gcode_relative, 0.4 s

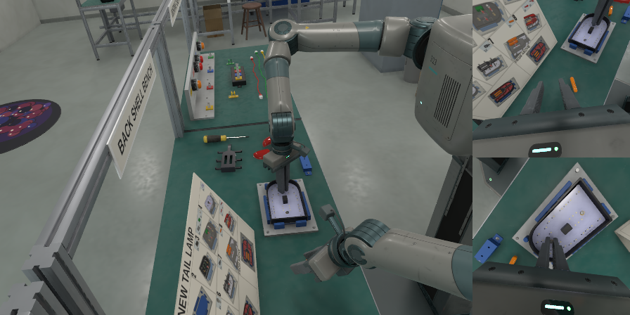R 541 -73 895, 0 0 -100, 81 58 0, 8. L 549 289 974, 36 -47 -81, -79 -61 0, 40. Base. Camera 671 804 1705, 2 -80 -60, -99 5 -10

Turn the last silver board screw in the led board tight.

T1 G91 G1 X0.4 Y0.0 Z0.1 A0.3 B-0.4 C-47.7 S0.0
